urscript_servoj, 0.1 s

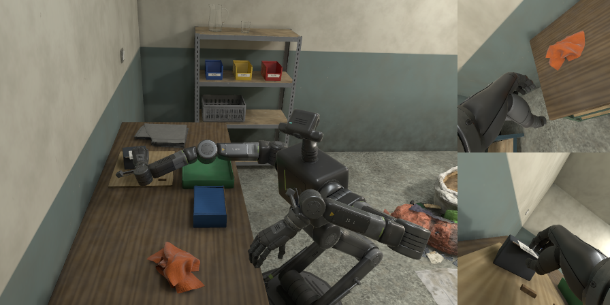R joints 105 24 -136 30 -138 97 -73, 640 -592 91, -13 -81 -57, -10 -56 82, 22, tips 15 28 124, 21 65 125, 4 65 125, -12 66 122, -28 68 109. L joints -10 107 46 113 99 -70 25, 466 340 180, 3 -1 -100, -98 21 -3, 70, tips 15 -4 125, 21 -90 125, 4 -89 125, -13 -90 122, -28 -92 108. Torso joints 168. Base. Camera 982 1037 967, -41 -79 -46, -89 44 4
servoj([1.8257, 0.4260, -2.3684, 0.5212, -2.4158, 1.6994, -1.2705]) # right
rq_move(197) # right
set_thumb([0.015, 0.028, 0.124]) # right
set_index([0.021, 0.065, 0.125]) # right
set_middle([0.004, 0.065, 0.125]) # right
set_ring([-0.012, 0.066, 0.122]) # right
set_little([-0.028, 0.068, 0.109]) # right
servoj([-0.1715, 1.8627, 0.8061, 1.9744, 1.7279, -1.2177, 0.4335]) # left
rq_move(68) # left
set_thumb([0.015, -0.004, 0.125]) # left
set_index([0.021, -0.090, 0.125]) # left
set_middle([0.004, -0.089, 0.125]) # left
set_ring([-0.013, -0.090, 0.122]) # left
set_little([-0.028, -0.092, 0.108]) # left
set_torso([0.168])
set_base([0.000, 0.000, 0.0000])

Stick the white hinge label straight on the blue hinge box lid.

servoj([1.8196, 0.4252, -2.3679, 0.5034, -2.4151, 1.6865, -1.2759]) # right
rq_move(196) # right
set_thumb([0.015, 0.028, 0.125]) # right
set_middle([0.004, 0.065, 0.126]) # right
set_ring([-0.012, 0.065, 0.122]) # right
set_little([-0.027, 0.069, 0.109]) # right
servoj([-0.1725, 1.8631, 0.8059, 1.9734, 1.7282, -1.2170, 0.4330]) # left
rq_move(69) # left
set_thumb([0.015, -0.005, 0.125]) # left
set_little([-0.028, -0.091, 0.108]) # left
set_base([0.000, 0.000, 0.0002])
